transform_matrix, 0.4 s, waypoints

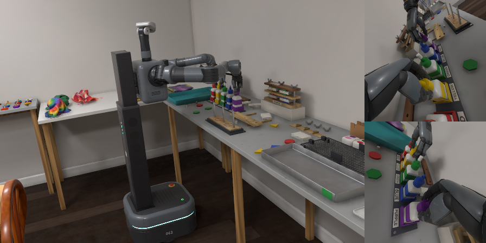R 607 -115 132, 0 -1 -100, 59 81 -1, 28, tips 17 25 123, 26 69 124, 6 69 124, -13 40 61. L 609 150 131, 0 1 -100, -32 95 0, 28, tips 17 -23 123, 25 -68 124, 6 -68 124, -13 -40 61. Base. Camera -482 -2172 669, 30 91 -29, 93 -34 -10
right matrix: -0.809 0.588 0.001 0.607 0.588 0.809 -0.011 -0.115 -0.007 -0.008 -1.000 0.132; gripper: 0.028; thumb: 0.017 0.025 0.123; index: 0.026 0.069 0.124; middle: 0.006 0.069 0.124; ring: -0.013 0.040 0.061
left matrix: -0.946 -0.323 0.003 0.609 -0.323 0.946 0.005 0.150 -0.005 0.004 -1.000 0.131; gripper: 0.028; thumb: 0.017 -0.023 0.123; index: 0.025 -0.068 0.124; middle: 0.006 -0.068 0.124; ring: -0.013 -0.040 0.061
base: 0.000 0.000 0.000

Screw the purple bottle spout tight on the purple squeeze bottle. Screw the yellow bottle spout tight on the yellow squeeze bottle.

right matrix: -0.120 0.993 0.003 0.606 0.993 0.120 -0.003 -0.112 -0.003 0.002 -1.000 0.132; gripper: 0.014; thumb: 0.018 0.040 0.119; index: 0.025 0.061 0.122; middle: 0.006 0.061 0.121; ring: -0.013 0.041 0.058
left matrix: -0.882 0.472 0.004 0.611 0.471 0.882 -0.002 0.152 -0.005 0.000 -1.000 0.131; gripper: 0.014; thumb: 0.018 -0.039 0.119; index: 0.024 -0.060 0.123; middle: 0.006 -0.060 0.122; ring: -0.013 -0.041 0.058
